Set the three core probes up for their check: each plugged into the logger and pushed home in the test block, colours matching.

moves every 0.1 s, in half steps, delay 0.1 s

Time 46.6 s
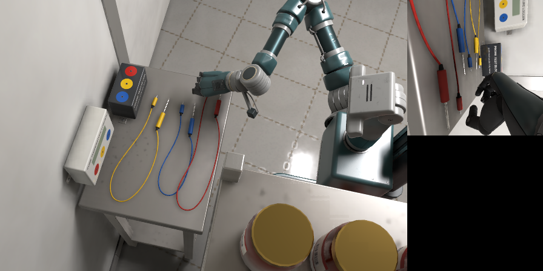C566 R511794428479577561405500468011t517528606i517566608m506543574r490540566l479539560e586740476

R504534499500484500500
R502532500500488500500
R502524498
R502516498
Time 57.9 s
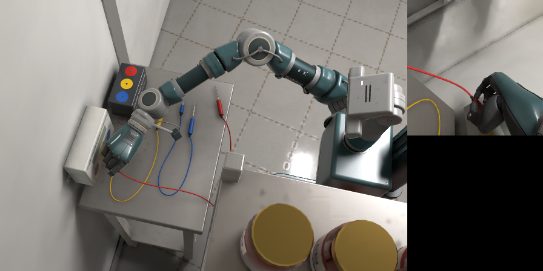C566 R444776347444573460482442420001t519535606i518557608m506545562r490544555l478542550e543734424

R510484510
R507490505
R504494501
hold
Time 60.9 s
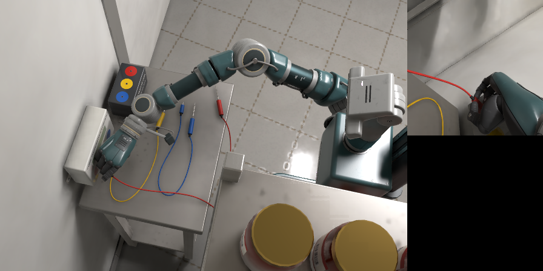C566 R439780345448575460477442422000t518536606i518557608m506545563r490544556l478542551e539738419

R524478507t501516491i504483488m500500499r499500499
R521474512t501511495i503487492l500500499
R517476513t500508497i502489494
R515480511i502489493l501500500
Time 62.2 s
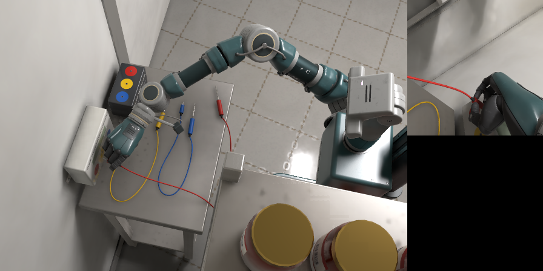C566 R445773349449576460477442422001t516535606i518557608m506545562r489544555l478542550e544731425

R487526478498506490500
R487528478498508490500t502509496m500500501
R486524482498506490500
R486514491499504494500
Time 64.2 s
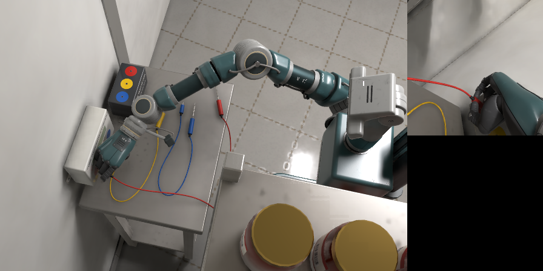C566 R439781344452579461467443424000t518536605i519557608m506545563r490544555l479542549e540736416

R522482506
R522476510t502516491i503484489m500500499
R518474511t502511494i502487492r500500499
R515476513t501508496i501490495
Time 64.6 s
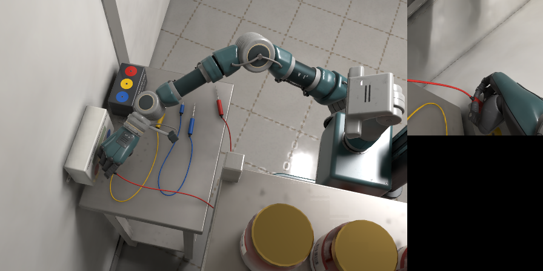C566 R442778346454579461467444425000t518536605i519557608m506545563r489544556l478542550e542732419

R515478511
R512484508
R507488505
hold
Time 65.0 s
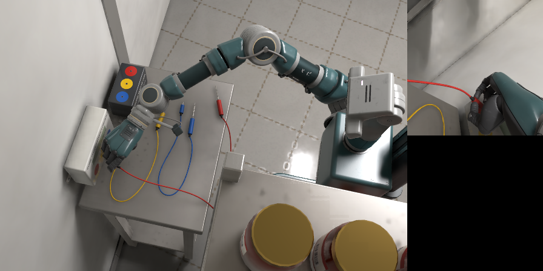C566 R445773349454580461467444424001t518535606i518557608m506545562r490544555l478542550e545728422

hold
hold
R505496497
R511494496
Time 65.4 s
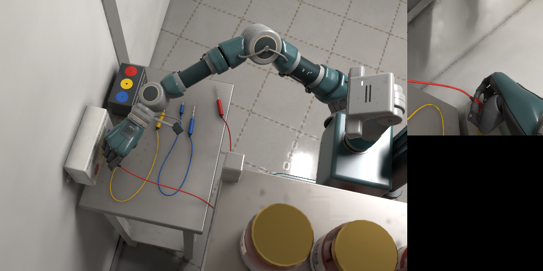C566 R445773350454580461467444424001t518535606i518557608m506545562r490544555l478542550e545728422

R518490498502502500500
R526490505504504499500
R538494519506506499500
R550502533510510498500
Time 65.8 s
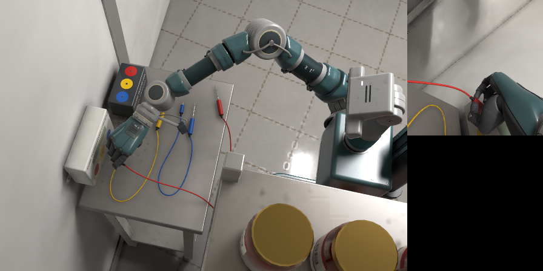C566 R450771351454581463465445424001t518535606i518557608m506545562r490544555l478542550e548724424

R559510551516518497500t501511495i502489494m500500501r500500501
R564518565520522496500t502513493i503487492
R568524574522524496500t502515492i503486491
R567528578524524495500t503517490i504484489
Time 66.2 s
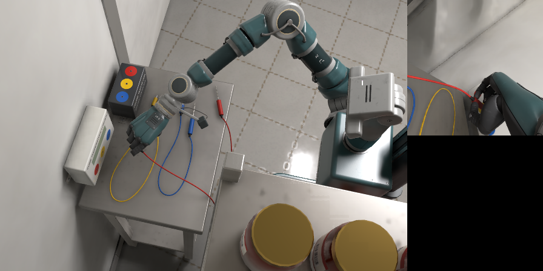C566 R462774364451585480453455424001t518535606i518557608m506545563r490543556l478542550e558715434

R567528580525526495500t503519489i504482487
R567528580525526495500t503520488i505481486
R567530580524526495500e557468517
R566530583524526495500e550488535
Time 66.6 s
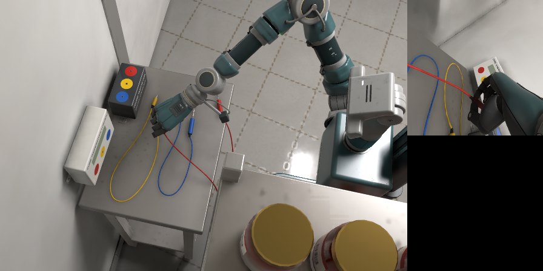C566 R477780383452588504438469428000t518536606i518557608m506545563r490544556l478542550e572706439

R566532583525526495500e545506550
R568532582525526495500e539522563
R568532582525528495500e533540573
R566530583525528495500e530554578
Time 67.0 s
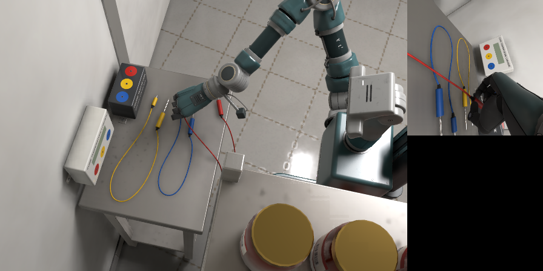C566 R491787402458586528424483437000t518536606i518557608m506545563r490544556l478542550e583707451

R563530581524526495500e527562572
R558530576524524495500e525564564
R550526565520522496500e521562553
R541520553518518496500e517554543
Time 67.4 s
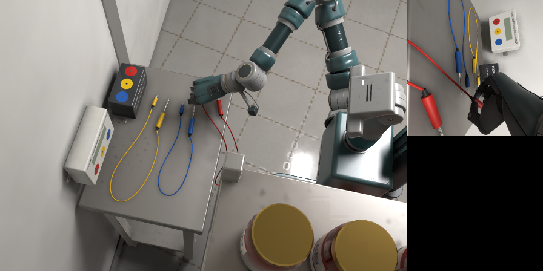C566 R505793421467581549413495451000t518536606i518557608m506545563r490544556l478542550e589720467

R530514537512512498500e512540530
R518508521508508498500t502518489i504482487r500500499e506526517
R508504509t501514492i503486490m500500499
R502500502502502500500t501509496i502490494r500500498
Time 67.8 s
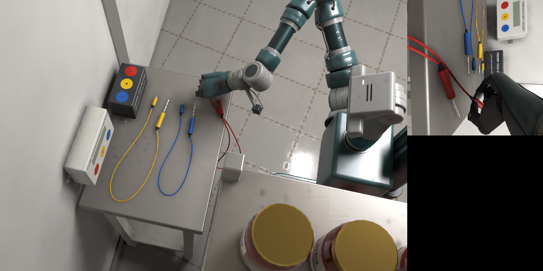C566 R511796428473577558409500458000t518536606i519557608m506545563r490543556l478542550e592729474

Rr500500499
hold
hold
hold
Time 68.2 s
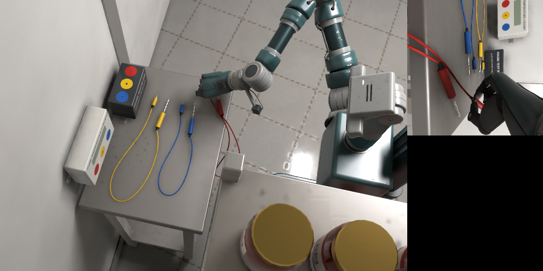C566 R511796429473577558409500458001t518535606i518557608m506545562r490543555l478542550e592729474

hold
hold
hold
R502500498
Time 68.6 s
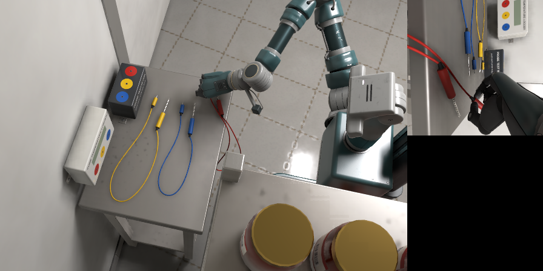C566 R511796429473577558409500458001t518535606i518557608m506545562r490543555l478542550e592729474

R502504498
R502510498e496518509
R502512498e494526511
R502512498e496524511
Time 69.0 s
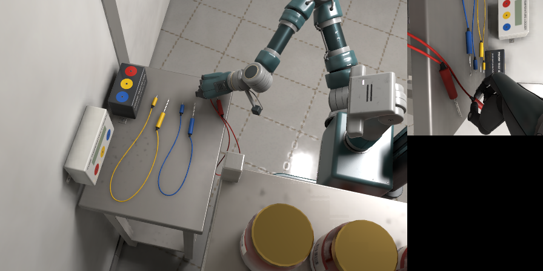C566 R511797428473577558409500458001t518535606i518557608m506545562r490543555l478542550e592730474

R502510498e498522509
R502510498e498522509
R502510498e498522509
R502510498e498520509
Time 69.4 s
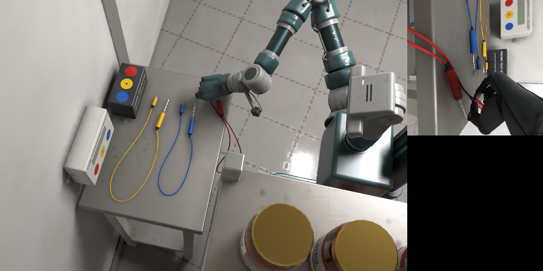C566 R511800428473577558409500458001t518535606i518557608m506545562r490543555l478542550e590735476

R502510498
R502510498
R502512498
R502510498
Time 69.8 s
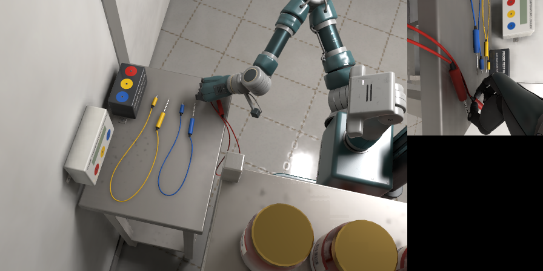C566 R511802428473577558409500458001t518535606i518557608m506545562r490543555l478542550e589738477

R502506498
R502498498t502512493i503488492m500500501r500500501
Rt502513493i503487492
hold
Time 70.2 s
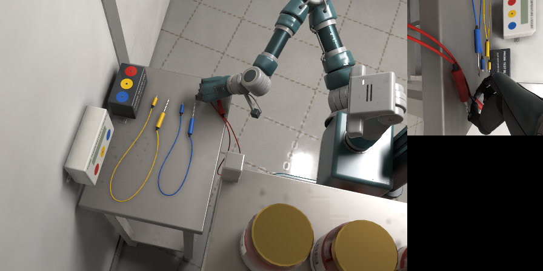C566 R511803428473577558409500458001t518535606i518557608m506545562r490543556l478542550e589738477

hold
hold
hold
Rt502515492i503486491
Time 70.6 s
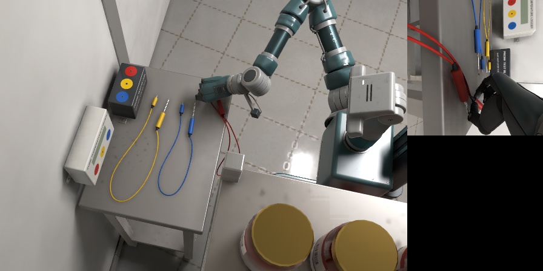C566 R511803428473577558409500458001t518535606i518557608m506545563r490543556l478542550e589738477

Rt502517490i503484489
Rt501511494i502489493
Rt500503499i500497499
Rt500499500i500501500
